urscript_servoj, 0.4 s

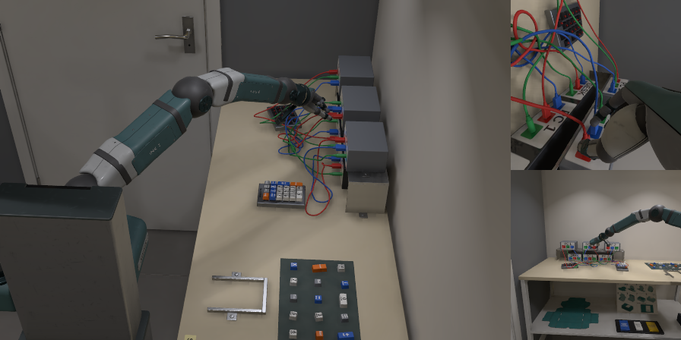R joints 40 63 54 5 -63, 691 -551 151, 7 -75 -65, 100 10 0, 14, tips 15 26 125, 15 66 125, 6 43 74. Torso joints 665. Base. Camera -987 -426 1184, 80 5 -60, 6 -100 0
servoj([0.6900, 1.0920, 0.9353, 0.0904, -1.0937])
rq_move(218)
set_thumb([0.015, 0.026, 0.125])
set_index([0.015, 0.066, 0.125])
set_middle([0.006, 0.043, 0.074])
set_torso([0.665])
set_base([0.000, 0.000, 0.0000])

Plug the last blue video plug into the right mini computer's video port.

servoj([0.6921, 1.1100, 0.9186, 0.0888, -1.0948])
set_thumb([0.015, 0.026, 0.124])
set_index([0.015, 0.067, 0.125])
